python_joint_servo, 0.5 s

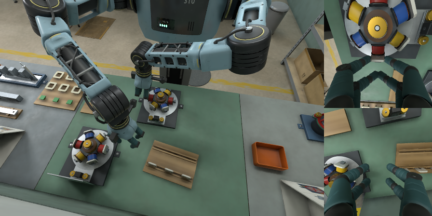R joints 101 25 -112 83 103 -74 -25, 523 -103 114, 0 1 -100, 18 98 1, 36, tips 19 -26 131, 19 26 131, -19 26 131, -19 -26 131. L joints 96 -3 -109 105 91 -64 -73, 285 -109 71, -3 -10 -99, 100 0 -3, 25, tips 18 20 130, 19 -21 131, -19 -5 126, -19 5 126. Torso joints 685. Base. Camera 704 50 647, -52 -9 -85, -18 98 0
right.servo_j([1.768, 0.432, -1.962, 1.451, 1.794, -1.287, -0.439])
right.gripper.move(0.036)
right.move_thumb(0.019, -0.026, 0.131)
right.move_index(0.019, 0.026, 0.131)
right.move_middle(-0.019, 0.026, 0.131)
right.move_ring(-0.019, -0.026, 0.131)
left.servo_j([1.674, -0.047, -1.895, 1.830, 1.586, -1.122, -1.278])
left.gripper.move(0.025)
left.move_thumb(0.018, 0.020, 0.130)
left.move_index(0.019, -0.021, 0.131)
left.move_middle(-0.019, -0.005, 0.126)
left.move_ring(-0.019, 0.005, 0.126)
torso.move(0.685)
base.move(0.000, 0.000, 0.000)

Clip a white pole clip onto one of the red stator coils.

right.move_index(0.019, 0.027, 0.130)
right.move_middle(-0.019, 0.025, 0.131)
left.servo_j([1.650, -0.055, -1.920, 1.817, 1.560, -1.104, -1.275])
left.gripper.move(0.011)
left.move_thumb(0.018, -0.003, 0.121)
left.move_index(0.019, 0.014, 0.112)
left.move_middle(-0.019, 0.013, 0.116)
left.move_ring(-0.019, -0.012, 0.116)
